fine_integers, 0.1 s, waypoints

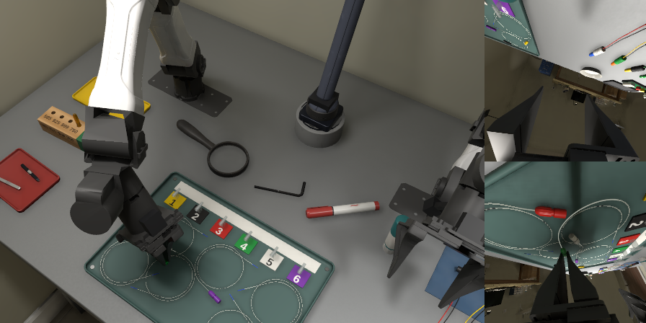R 419 -69 26, 10 59 -80, -99 17 0, 7. L 279 297 128, 85 -2 -53, -7 99 -15, 75. Camera 630 250 764, -49 -35 -80, -57 82 -1
41905,-6918,2577,-16747,19810,5633,687,27934,29672,12768,-1621,21306,-1221,7500

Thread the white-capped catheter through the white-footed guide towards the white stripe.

41775,-8580,2787,-16989,19691,5733,0,27935,29671,12768,-1620,21306,-1222,7500
